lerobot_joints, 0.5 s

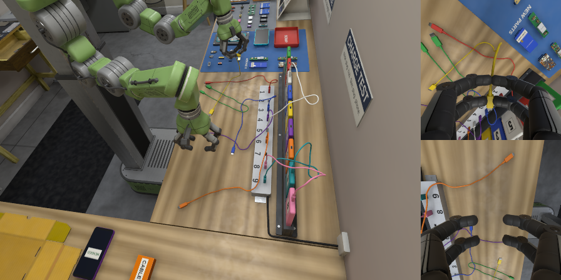R joints 27 7 79 27 119 150 -88, 518 -415 157, 0 0 -100, -100 0 0, 36, tips 19 -26 130, 18 26 131, -18 26 131, -18 -26 131. L joints -15 11 48 70 113 154 -17, 579 69 155, 23 -4 -97, 81 56 17, 0, tips 18 7 131, 18 -5 131, -18 -13 129, -18 11 130. Torso joints 676. Base. Camera 708 -840 756, -21 59 -78, 98 17 -14
{"right_j1.pos": 26.6, "right_j2.pos": 7.4, "right_j3.pos": 79.1, "right_j4.pos": 27.0, "right_j5.pos": 118.7, "right_j6.pos": 149.7, "right_j7.pos": -87.9, "right_grip.pos": 29, "right_thumb_x.pos": 18.7, "right_thumb_y.pos": -26.3, "right_thumb_z.pos": 130.5, "right_index_x.pos": 18.4, "right_index_y.pos": 25.7, "right_index_z.pos": 131.0, "right_middle_x.pos": -18.4, "right_middle_y.pos": 26.0, "right_middle_z.pos": 130.8, "right_ring_x.pos": -18.4, "right_ring_y.pos": -26.2, "right_ring_z.pos": 130.7, "left_j1.pos": -15.1, "left_j2.pos": 10.8, "left_j3.pos": 47.6, "left_j4.pos": 70.0, "left_j5.pos": 113.2, "left_j6.pos": 154.0, "left_j7.pos": -17.0, "left_grip.pos": 0, "left_thumb_x.pos": 18.3, "left_thumb_y.pos": 6.5, "left_thumb_z.pos": 130.6, "left_index_x.pos": 18.4, "left_index_y.pos": -5.5, "left_index_z.pos": 130.9, "left_middle_x.pos": -18.4, "left_middle_y.pos": -12.5, "left_middle_z.pos": 128.7, "left_ring_x.pos": -18.4, "left_ring_y.pos": 10.8, "left_ring_z.pos": 129.7, "t1.pos": 676.1, "forward.pos": 0.0, "left.pos": 0.0, "turn_left.pos": 0.0}

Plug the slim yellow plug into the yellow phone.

{"right_j1.pos": 26.6, "right_j2.pos": 7.4, "right_j3.pos": 79.1, "right_j4.pos": 27.1, "right_j5.pos": 118.7, "right_j6.pos": 149.7, "right_j7.pos": -87.9, "right_grip.pos": 29, "right_thumb_x.pos": 18.7, "right_thumb_y.pos": -26.2, "right_thumb_z.pos": 130.1, "right_index_x.pos": 18.4, "right_index_y.pos": 25.6, "right_index_z.pos": 131.1, "right_middle_x.pos": -18.4, "right_middle_y.pos": 26.7, "right_middle_z.pos": 130.5, "right_ring_x.pos": -18.4, "right_ring_y.pos": -26.4, "right_ring_z.pos": 130.9, "left_j1.pos": -5.2, "left_j2.pos": 8.9, "left_j3.pos": 39.5, "left_j4.pos": 85.2, "left_j5.pos": 121.4, "left_j6.pos": 147.0, "left_j7.pos": -0.9, "left_grip.pos": 0, "left_thumb_x.pos": 18.5, "left_thumb_y.pos": -15.4, "left_thumb_z.pos": 110.6, "left_index_x.pos": 18.4, "left_index_y.pos": 26.9, "left_index_z.pos": 98.8, "left_middle_x.pos": -18.4, "left_middle_y.pos": 17.9, "left_middle_z.pos": 103.7, "left_ring_x.pos": -18.4, "left_ring_y.pos": -20.1, "left_ring_z.pos": 102.7, "t1.pos": 676.1, "forward.pos": 0.0, "left.pos": 0.0, "turn_left.pos": 0.0}
